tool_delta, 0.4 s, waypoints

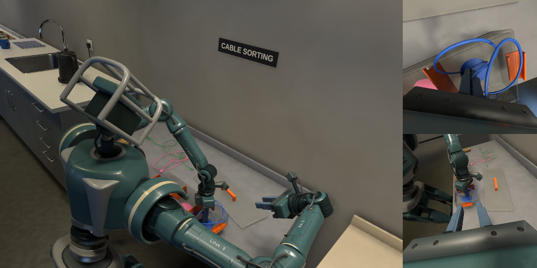R 255 670 771, -59 54 60, 71 -1 70, 30. L 76 888 910, 3 99 -11, 17 -12 -98, 2. Base. Camera 917, 3 48 88, 100 -7 0

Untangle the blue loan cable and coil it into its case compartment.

R500500500 L501499501501500500499 B500500500
